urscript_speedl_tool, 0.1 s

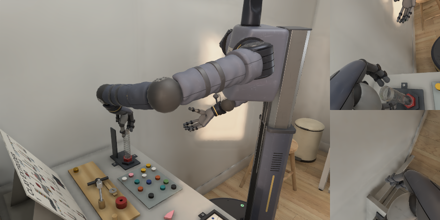R 124 543 1222, -97 -11 -23, -17 95 27, 96, tips 15 -12 123, 21 106 124, 4 106 125, -13 107 122, -28 104 102. L -161 480 934, 0 100 -1, -31 -1 -95, 39, tips 15 -20 124, 24 -73 125, 6 -74 125, -9 -39 63, -21 -39 58. Base. Camera 638, 0 38 93, 100 0 0

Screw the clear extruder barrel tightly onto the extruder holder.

speedl(in_tool([0.000, 0.000, 0.000, 0.00, 0.00, 0.00]), a=5) # right
rq_move(0) # right
set_thumb([0.000, 0.000, 0.000]) # right
set_index([0.000, 0.000, 0.000]) # right
set_middle([0.000, 0.000, 0.000]) # right
set_ring([0.000, 0.000, 0.000]) # right
set_little([0.000, 0.000, 0.000]) # right
speedl(in_tool([-0.001, 0.003, 0.000, -0.01, 0.01, -1.58]), a=5) # left
rq_move(153) # left
set_thumb([0.000, 0.000, 0.000]) # left
set_index([0.000, 0.000, 0.000]) # left
set_middle([0.000, 0.000, 0.000]) # left
set_ring([0.000, 0.000, 0.000]) # left
set_little([0.000, 0.000, 0.000]) # left
set_base([0.000, 0.000, 0.00])
